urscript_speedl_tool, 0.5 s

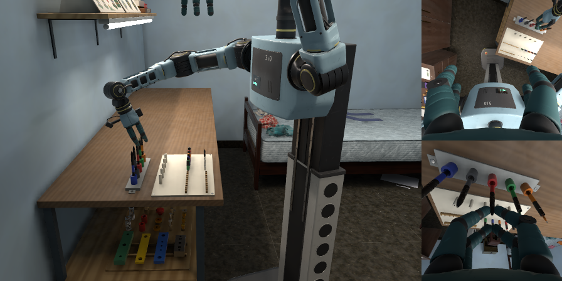R -276 473 1276, 35 93 12, -29 -2 96, 3, tips 18 -9 131, 19 11 131, -19 6 130, -19 -6 130. L -39 -6 1007, 0 100 0, -32 0 95, 112, tips 19 66 131, 19 -66 131, -19 -66 131, -19 66 131. Base. Camera 614, 0 35 94, 100 0 0

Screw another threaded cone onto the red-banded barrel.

speedl(in_tool([0.017, -0.025, -0.008, 0.78, -0.02, 1.95]), a=5) # right
rq_move(255) # right
set_thumb([0.000, 0.000, 0.000]) # right
set_index([0.000, 0.000, 0.000]) # right
set_middle([0.000, 0.000, 0.000]) # right
set_ring([0.000, 0.000, 0.000]) # right
speedl(in_tool([-0.001, 0.000, 0.000, 0.00, 0.00, 0.00]), a=5) # left
rq_move(0) # left
set_thumb([0.000, 0.000, 0.000]) # left
set_index([0.000, 0.000, 0.000]) # left
set_middle([0.000, 0.000, 0.000]) # left
set_ring([0.000, 0.000, 0.000]) # left
set_base([0.000, 0.000, 0.000])
